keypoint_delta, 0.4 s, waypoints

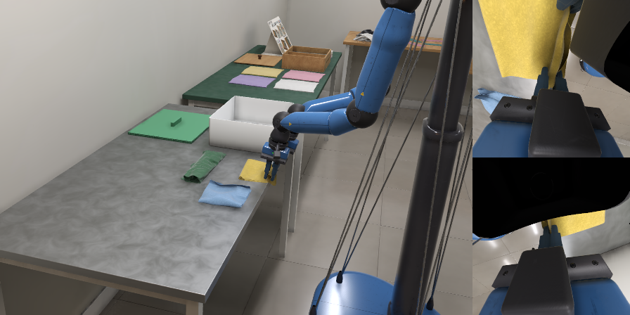R 189 791 1849, -29 96 1, -92 -28 28, 3. L 157 792 1741, -14 99 7, 95 16 -26, 15. Base. Camera 1612, 2 38 92, 100 -4 0

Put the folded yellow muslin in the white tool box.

R500501500496499502504501500 L512500498505503494476494502 B500500500
